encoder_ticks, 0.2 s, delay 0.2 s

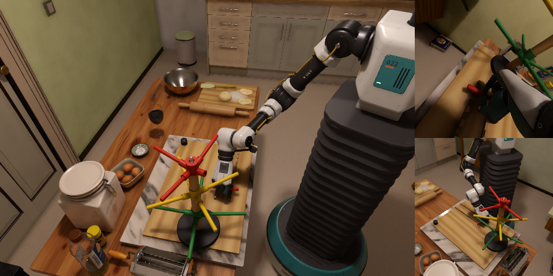R joints -1 29 92 47 -58 -30, 426 -356 798, 0 0 -100, 90 44 0, 1, tips 17 34 106, 19 56 108, 6 45 63, -10 42 57, -22 41 52. Torso joints 432. Base. Camera 973 15 1712, -56 -47 -69, -62 78 -3
2035,2384,3098,2580,1392,1710,1,17,34,106,19,56,108,6,45,63,-10,42,57,-22,41,52,432,0,0,2048

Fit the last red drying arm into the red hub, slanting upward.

1973,2437,3237,2556,1389,1836,0,18,39,104,20,51,106,6,45,63,-10,43,56,-22,42,51,432,0,0,2048
